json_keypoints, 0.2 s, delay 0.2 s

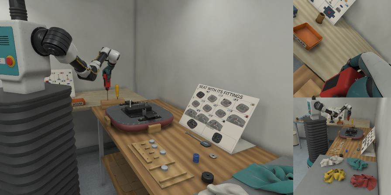R 638 -47 219, -1 1 -100, 55 83 0, 36, tips 14 21 124, 20 71 125, 4 72 125, -13 68 122, -27 68 109. Base. Camera -657 -820 473, 92 31 -26, 32 -95 2
{"arm": {"points": [638.9, -48.9, 339.0, 622.1, -70.6, 218.9, 653.1, -24.1, 219.2], "thumb": [13.9, 20.8, 124.1], "index": [20.0, 71.2, 125.2], "middle": [3.8, 72.2, 125.3], "ring": [-12.7, 67.8, 121.8], "little": [-27.4, 67.9, 109.5]}, "base": [0.0, 0.0, 0.000]}

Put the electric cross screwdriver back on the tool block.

{"arm": {"points": [639.5, -49.0, 298.8, 626.9, -64.5, 178.7, 649.6, -30.5, 178.9], "thumb": [14.1, 55.1, 112.2], "index": [19.8, 50.1, 119.2], "middle": [4.7, 61.1, 122.0], "ring": [-11.8, 62.3, 120.3], "little": [-27.3, 68.4, 109.5]}}
